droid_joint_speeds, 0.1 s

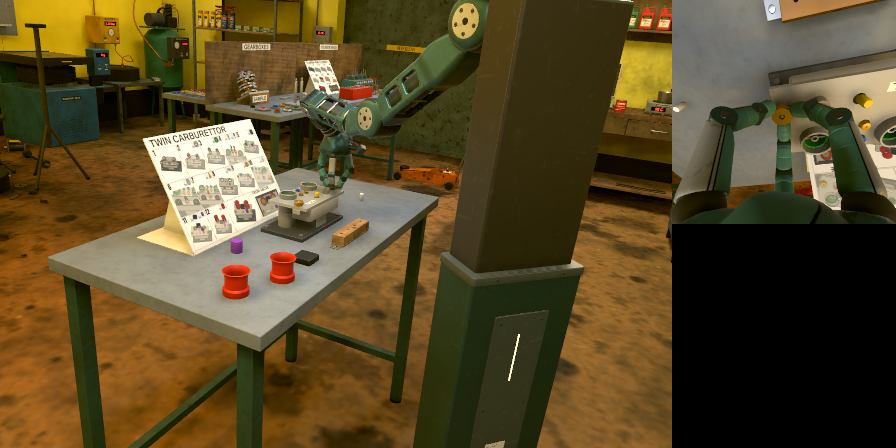R joints -18 44 52 -40 -104 -82, 585 92 111, 0 0 -100, -4 100 0, 20, tips 0 -20 152, 14 8 151, -16 9 152. Torso joints 816. Base. Camera -829 619 545, 87 -34 -35, -34 -94 7

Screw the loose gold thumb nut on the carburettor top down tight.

[0.08, 0.61, -1.28, 0.52, -0.27, 1.64, 0.97, 0.000, 0.000, 0.000, 0.000, 0.000, 0.000, 0.000, 0.000, 0.000, 0.000, 0.000, 0.000, 0.00]
